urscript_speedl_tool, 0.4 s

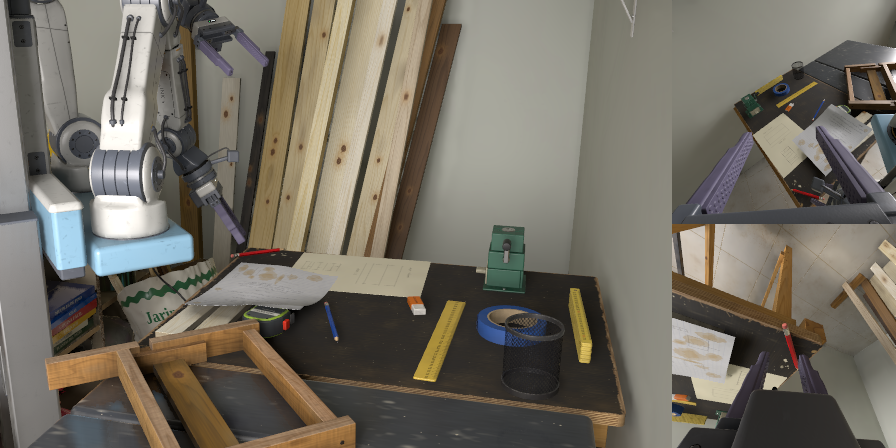R -207 488 1552, 51 86 5, -9 0 100, 37. L -184 130 1572, 63 53 -57, -73 14 -67, 80. Camera 539, 0 29 96, 100 0 0

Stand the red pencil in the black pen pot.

speedl(in_tool([0.007, -0.001, 0.008, 0.00, 0.00, 0.00]), a=5) # right
rq_move(138) # right
speedl(in_tool([0.000, 0.000, 0.000, 0.00, 0.00, 0.00]), a=5) # left
rq_move(0) # left
